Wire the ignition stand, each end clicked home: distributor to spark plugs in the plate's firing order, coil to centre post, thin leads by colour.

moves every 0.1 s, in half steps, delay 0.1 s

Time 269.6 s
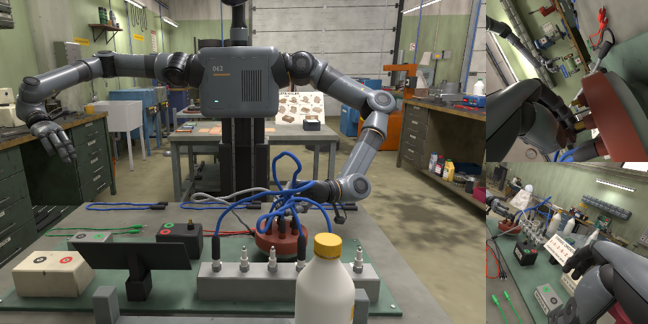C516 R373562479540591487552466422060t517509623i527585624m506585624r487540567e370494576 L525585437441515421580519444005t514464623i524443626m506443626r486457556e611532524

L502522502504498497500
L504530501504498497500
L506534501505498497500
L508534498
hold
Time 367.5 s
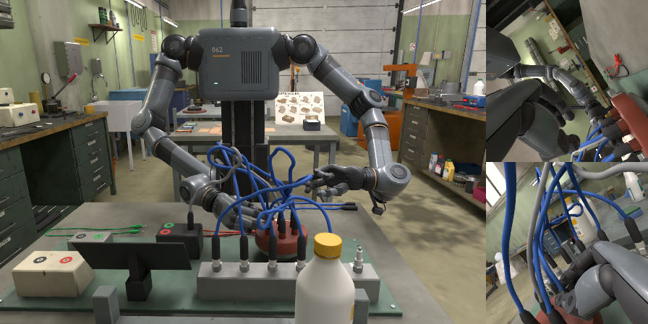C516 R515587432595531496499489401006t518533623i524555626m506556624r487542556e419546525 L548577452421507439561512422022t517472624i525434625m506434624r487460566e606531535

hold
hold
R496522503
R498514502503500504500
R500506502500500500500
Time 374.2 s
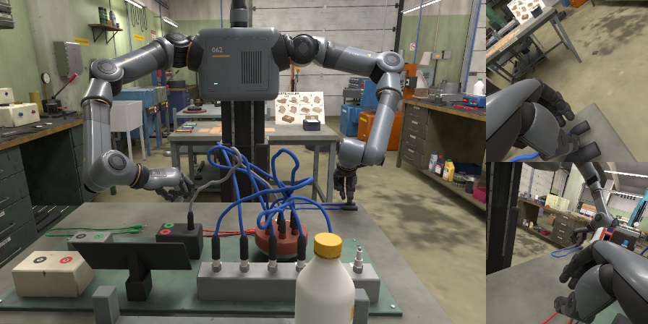C516 R452587472518585549590466527021t517528623i525566625m506566624r487540567e398505503 L591610516510600498496498400022t517472624i525434625m506434624r487460566e621503538

L502518500
hold
Lm500500501
hold
L500504498500500500500m500499502
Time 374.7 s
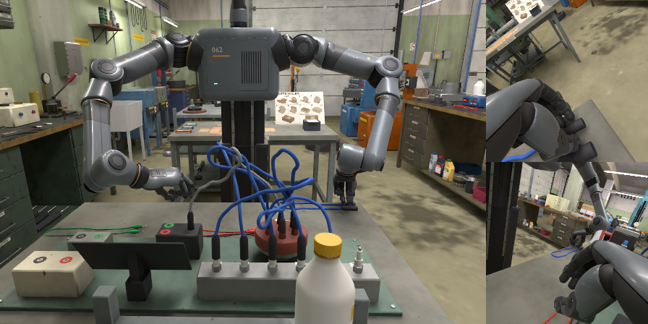C516 R452587472518585549590466527021t517528623i525566625m506566624r487540567e398505503 L592613517510599498496498400021t517472624i525434625m506435623r487460566e621505538

Lt500497500i500503500m500500502
Lt500495500i500505500m500503501
L500502498m500503501
Lt500495500i500505500m500504501
Lt500496500i500505500m500504501
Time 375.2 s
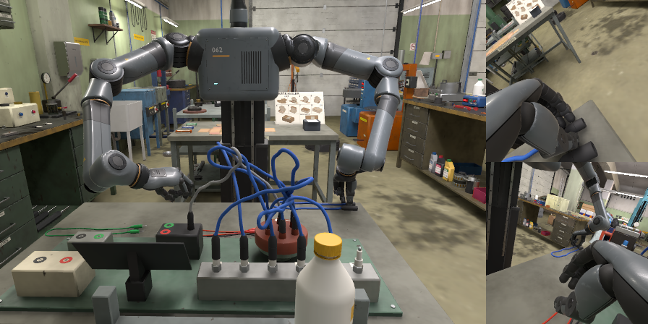C516 R452587472518585549590466527021t517528623i525566625m506566624r487540567e398505503 L592613517510600498496499400014t517468624i525438625m506438624r487460566e621505538

L502504498t499500500i500501500m500504501
L502506498t500501500m500504501
Lm500504500
Lt501491498i500505499m500502499
Lt502477492i499512496m500507496r500500498
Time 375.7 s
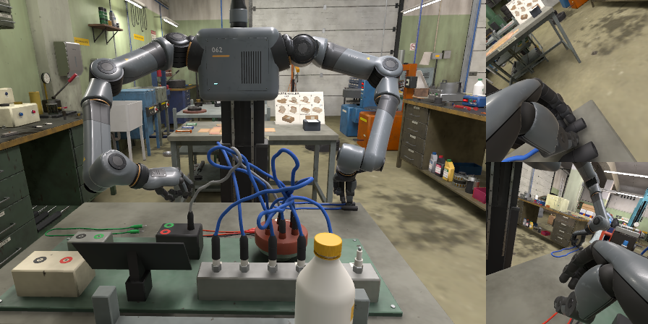C516 R452587472518585549590466527021t517528623i525566625m506566624r487540567e398505503 L591613517510600499496499400011t517469624i525439625m506443624r487460566e621505538

L501504496t504465485i499518493m500512493r500500497
L502492498t505464482i498519492m500514492
L502478498t505466483r500500497
L501458494t505469485i499518493m500513493r500500497
L500446490t504476491i499514495m500510496
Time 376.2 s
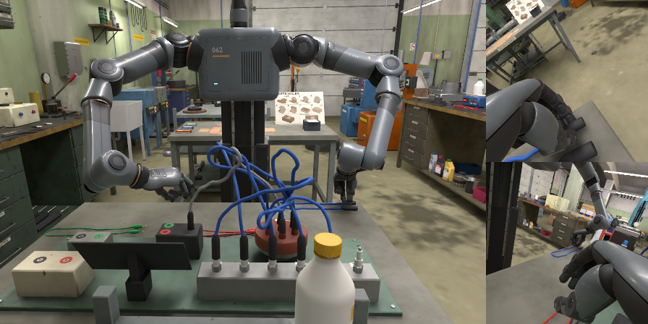C516 R452587472518585549590466527021t517528623i525566625m506566624r487540567e398505503 L592611516510600498496498400006t516464623i525440625m506443623r487460563e621504538

L498462492t504476490r500500497
Li499515494m500511495
Lt504475490r500499497
L502500500i499516494
L500498500500498502500r500499498
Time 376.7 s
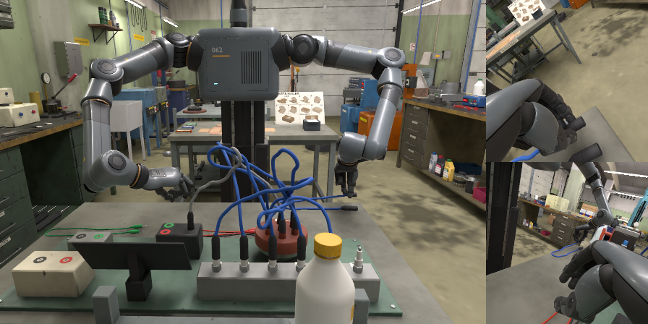C516 R452587472518585549590466527021t517528623i525566625m506566624r487540567e398505503 L591604515510599498496498400006t516464623i525440625m506442624r487459559e622498538

L497496495497492507500r500499499
L494492491497484513500
L492490489496478519500
L491490488494476522500
L489488486493474524500
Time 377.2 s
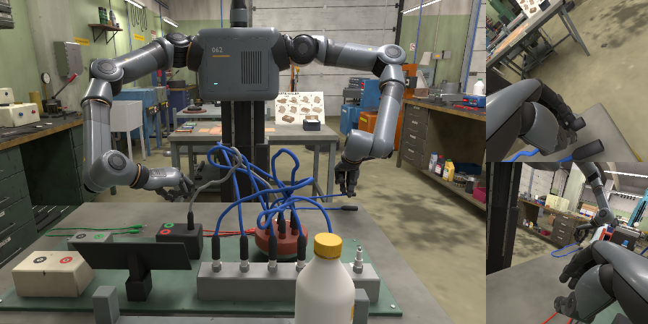C516 R452587472518585549590466527021t517528623i525566625m506566624r487540567e398505503 L590603513501600497507497400006t516464623i525440625m506442624r487458557e623495540

L489488486493472524500
L489488486493472524500t504473489i499516494m500512494r500499499
L489488486492474522500
L489488486494474522500t504475490
L489488486495472524500
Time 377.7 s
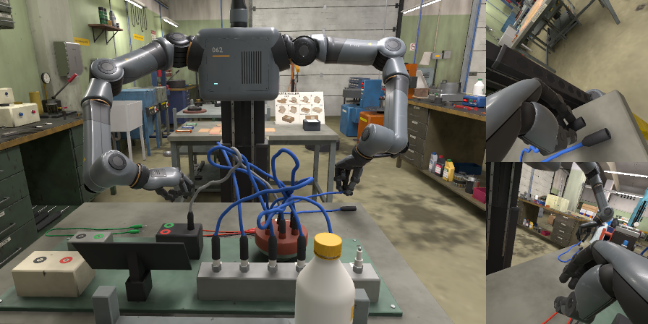C516 R452587472518585549590466527021t517528623i525566625m506566624r487540567e398505503 L586599509482598488532494406006t516464623i525440625m506442624r486457556e624490544

L489488486493472524500
L489488488493474524500t504473489
L487488488493474524500
L487490486493472524500t504475489
L487490486492472522500
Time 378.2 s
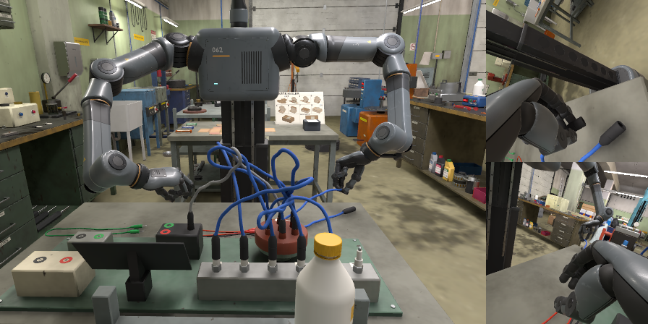C516 R452587472518585549590466527021t517528623i525566625m506566624r487540567e398505503 L583596505466591476556499417006t516464623i525440625m506442624r486457556e625486548

L487488486492474522500
L487488488493474524500
L487490488493472524500t504475490
L487490488492472522500
L487490486492474522500e500508518
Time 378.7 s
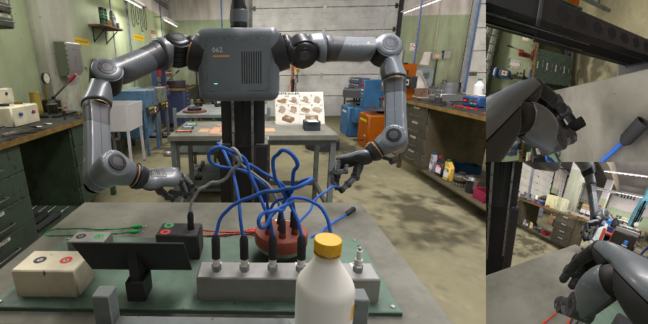C516 R452587472518585549590466527021t517528623i525566625m506566624r487540567e398505503 L579593501456581461574509434006t516464623i525440625m506442624r486457556e625487554

L487490486493474524500
L485490487493472524500
L483490485492472522500
L478488482490472520500
L471488479488472519500
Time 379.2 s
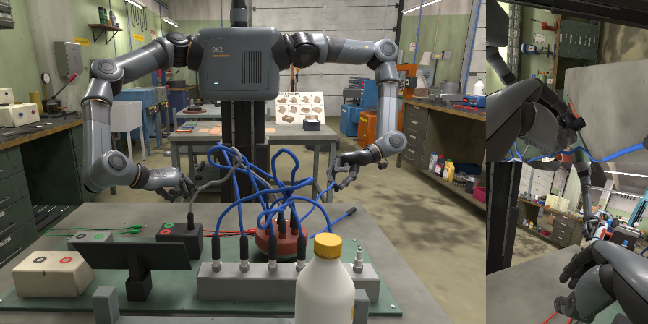C516 R452587471518585549590466527021t517528623i525566625m506566624r487540567e398505503 L575589496452568444586522453006t516464623i525440625m506442624r486457556e624491560

L466488474485472517500
L458486466483474516500
L449486460478474513500
L437486454475476507500
L430486447474478503500t504473489i499517494
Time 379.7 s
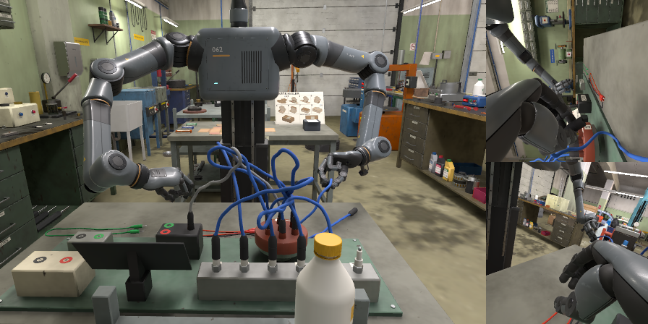C516 R452587472518585549590466527021t517528623i525566625m506566624r487540567e398505503 L565586487459551424591531472006t516464623i525440625m506443624r486457556e621502571

L427484444473480497500t505470486i498518493m500514493
L425488444472482494500t506467484i498520492m500516492
L423488443472486492500t506465482i498521491m500517491
L422490441473486489500t506465483
L424492440475486489500
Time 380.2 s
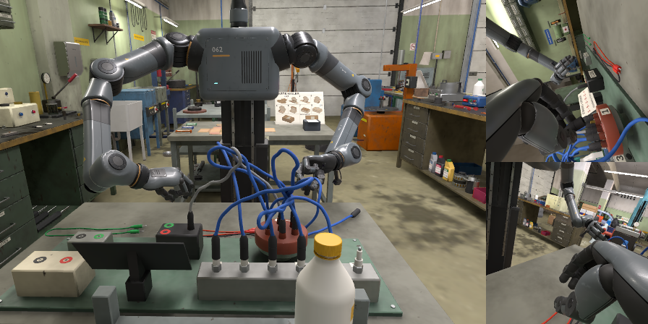C516 R452587472518585549590466527021t517528623i525566625m506566624r487540567e398505503 L545581472475530408596522481006t516464623i525440625m506443624r486457556e610523578

L426492440475488489500
L431494435476488491500
L439500431480490492500
L461506439489494494500
L484510454496498499500
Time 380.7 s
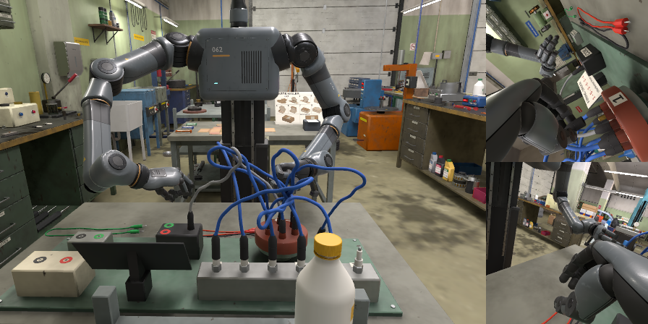C516 R452587472518585549590466527021t517528623i525566625m506566624r487540567e398505503 L527580454488509401599510489006t516464623i525440625m506443624r486457556e590545573

L497508476
L503502493
Lt505471487i498518493m500514493
Lt504475489i499516494m500512494
hold
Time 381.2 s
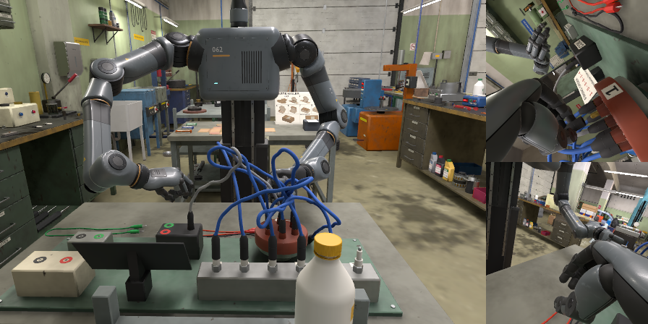C516 R452587472518585549590466527021t517528623i525566625m506566624r487540567e398505503 L525581447489508401599509490006t516464623i525440625m506443624r486457556e587548568

L500500500
L500500500
hold
hold
hold
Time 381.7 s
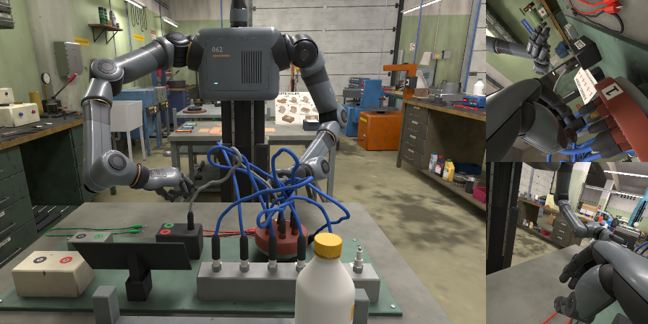C516 R452587472518585549590466527021t517528623i525566625m506566624r487540567e398505503 L525581447489508401599509490006t516464623i525440625m506443624r486457556e587548568

hold
hold
hold
L500508500498500500500
L500518498496500501500
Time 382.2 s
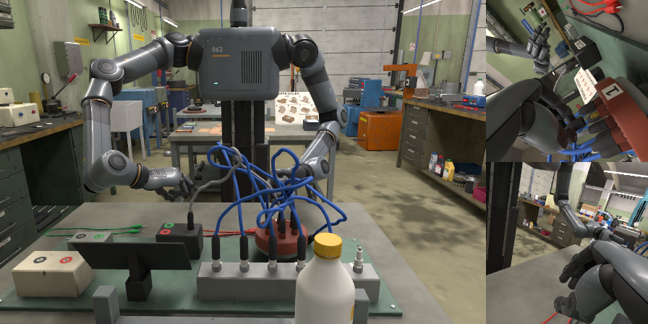C516 R452587472518585549590466527021t517528623i525566625m506566624r487540567e398505503 L525581447489508401599509490006t516464623i525440625m506443624r486457556e587548568

L500518498496502501500
L500512498
L500512500
L500512500
hold
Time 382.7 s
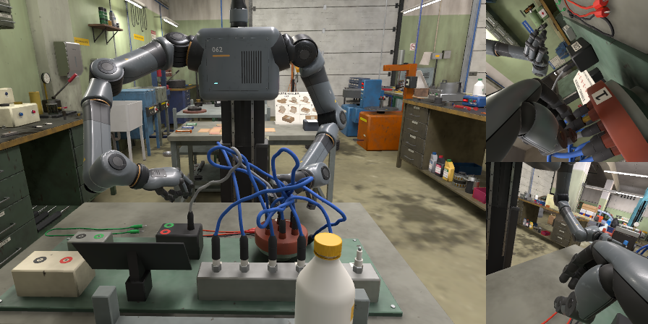C516 R452587471518585549590466527021t517528623i525566625m506566624r487540567e398505503 L525585447488506401599510489006t516464623i525440625m506443625r486457556e586549567

L500504500t504473489i499517494m500513494
R500500500 Lt505470486i498519492m500515492
L500502500t506466484i498521492m500516492
Lt506465483i498522491m500517491
hold
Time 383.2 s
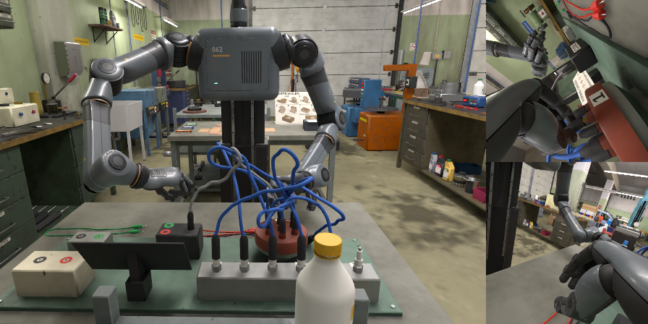C516 R452587472518585549590466527021t517528623i525566625m506566624r487540567e398505503 L525586447488505401599510489006t515464623i525440625m506443625r486457556e585549566

hold
L502512500502498500500
L504522501504498497500
L504528501
L506534501505500497500
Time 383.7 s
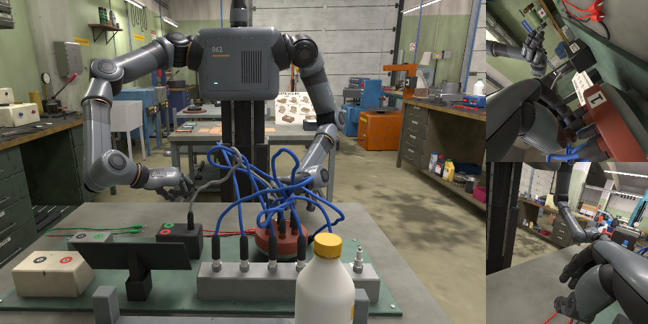C516 R452587472518585549590466527021t517528623i525566625m506566624r487540567e398505503 L525587447489506401599509490006t515464623i525440626m506443625r486457556e585549567

L506530501
L508526500506498499500
hold
hold
hold
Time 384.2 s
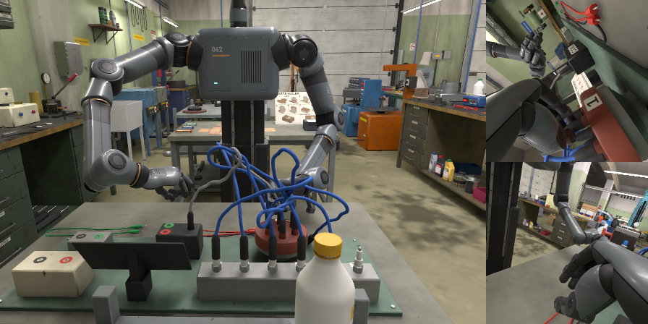C516 R452587472518585549590466527021t517528623i525566625m506566624r487540567e398505503 L525588447489506401599510489006t514464623i525441625m506442625r486457556e584550566

L506518501
L504512499504500497500
L504504499500500500500
L502498500
L500496498498500500500
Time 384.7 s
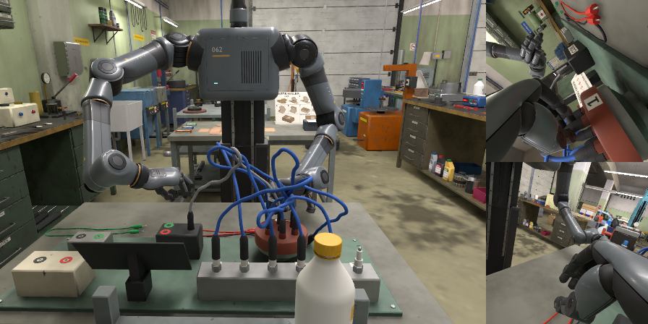C516 R452587472518585549590466527021t517528623i525566625m506566624r487540567e398505503 L525588447488506401599509489005t514463623i525441626m506442625r486457556e584550566

L500494498
Lt506471487i498518492m500515492
Li498518493
Lt506468485i498520492m500516492
Lt506465483i498522491m500518491
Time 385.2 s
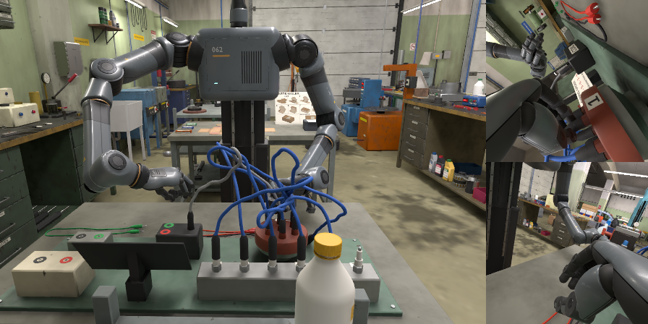C516 R452587472518585549590466527021t517528623i525566625m506566624r487540567e398505503 L525588447488505401599509489006t515464623i525441625m506443625r486457556e584550566

L500496500i498521491m500517491
L502502500500500500500t505475489i499515494m500511494r500501502
L502506500502498500500t502493497i500503498m500500498r500503506
L502504500t502507500i501494499m500492499r500502506
L500500502500500500500t502509500i501494499m500491500r500503507
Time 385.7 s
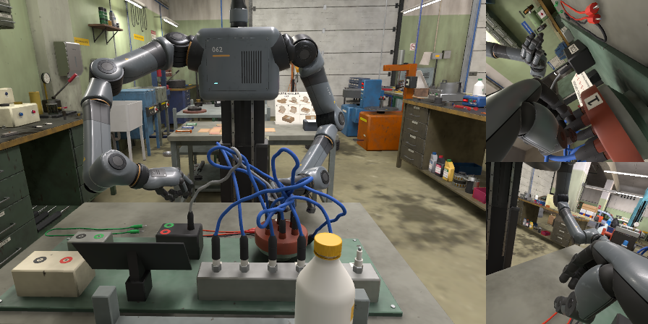C516 R452587472518585549590466527021t517528623i525566625m506566624r487540567e398505503 L525588447489505401599509489007t515464623i525440625m506442625r487458558e584550566

L500494512t502510500i501494499m500492500r500500506
L501490526t500506501i500497500m500496501
L505478544t500502500m500499500e519484541
L506466560t499499500m500501500
L508460568i500501500
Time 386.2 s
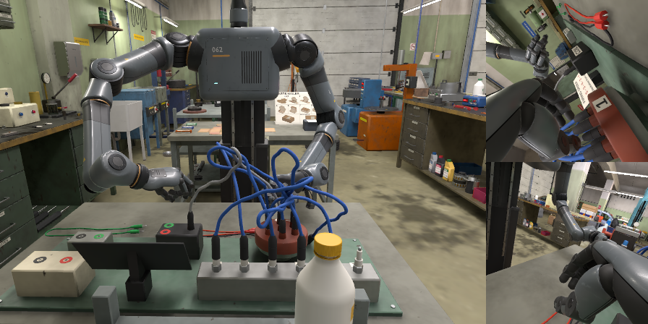C516 R452587472518585549590466527021t517528623i525566625m506566624r487540567e398505503 L525585452489506401599509489025t517474624i525433624m506433625r487459567e586548571

L507462564
L504478538
hold
L500500498
hold
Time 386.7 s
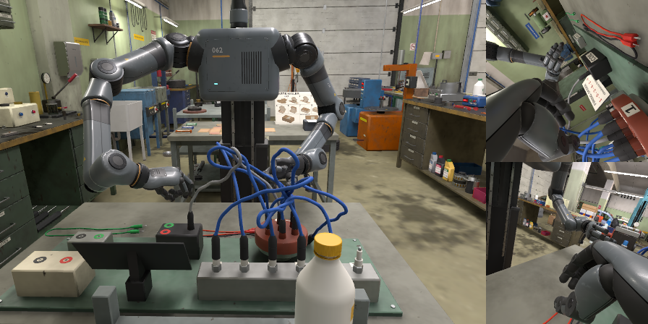C516 R452587472518585549590466527021t517528623i525566625m506566624r487540567e398505503 L526577465489506401599509489022t516473623i525434624m506434624r487459567e589542583

L503498504t500501500i500499500m500499500
L508492517505504503500
L514488528511508506500
L525494521518514508500
L537506509524520509500
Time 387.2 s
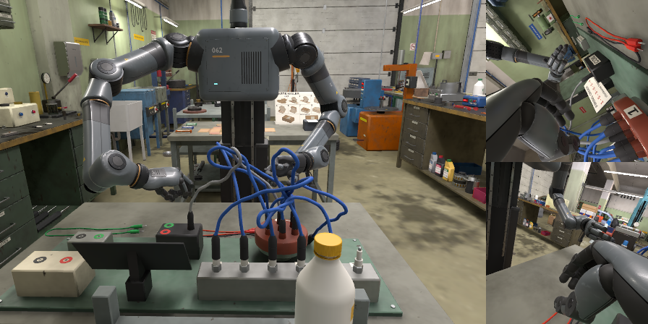C516 R452587472518585549590466527021t517528623i525566625m506566624r487540567e398505503 L528576468486509401598512487024t516473623i525433624m506433624r487459567e593538584

L545518491527522511500
L550528477527522511500
L555534468529522510500
L556536466529522510500
L558536465528522508500
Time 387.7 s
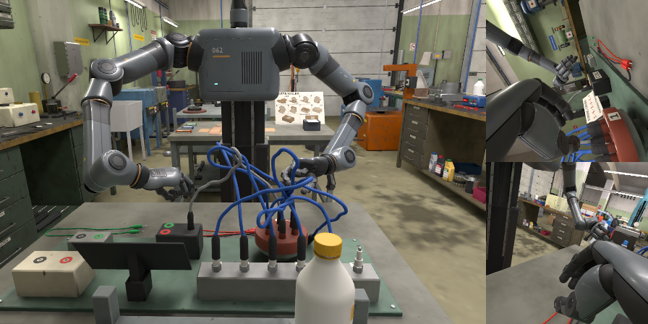C516 R452587472518585549590466527021t517528623i525566625m506566624r487540567e398505503 L539582465465530411593526473024t516473623i525433624m506433624r487459567e611526567

L558536465528522506500
L558538465530522506500
L556538466530522506500
L548538465529524504500
L538538466529524504500
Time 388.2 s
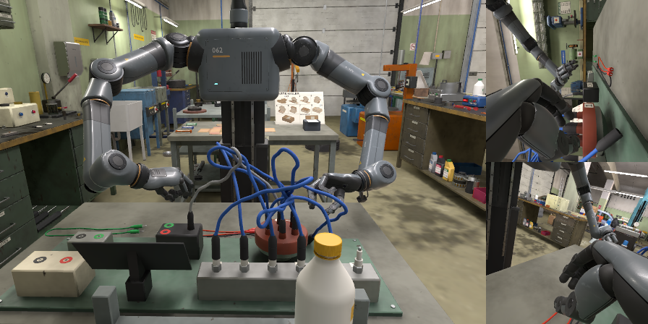C516 R452587472518585549590466527021t517528623i525566625m506566624r487540567e398505503 L554593457446548431583542464024t516473623i525433624m506433624r487459567e615522543

L522538467529522504500
L506536468529520502500
L492530473522516499500
L488524480514510499500
L490514490
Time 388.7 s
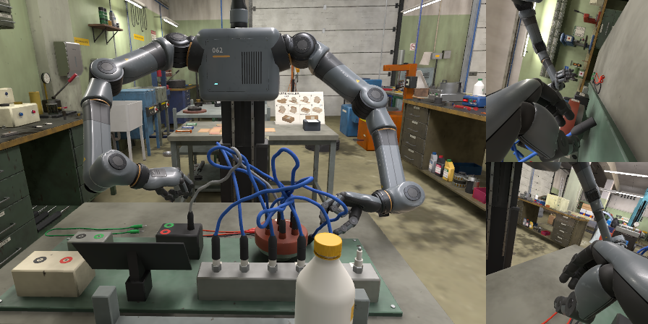C516 R452587471518585549590466527021t517528623i525566625m506566624r487540567e398505503 L559602449433560457574554461024t516473623i525433624m506433624r487459567e602529521

hold
hold
hold
L471504498498502498500
L444508495494504499500
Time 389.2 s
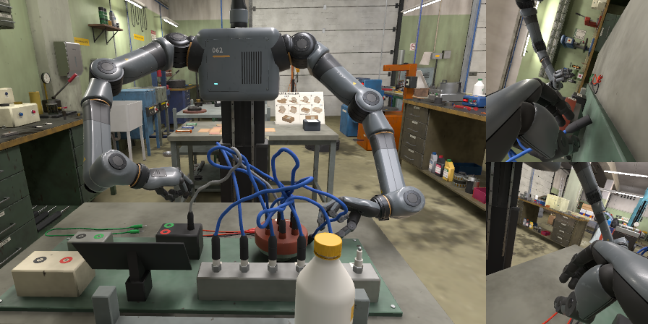C516 R452587472518585549590466527021t517528623i525566625m506566624r487540567e398505503 L557604448432562460574555461024t516473623i525433624m506433624r487459567e599530519

L447512491
L469514488
L484514491
L491510494
hold
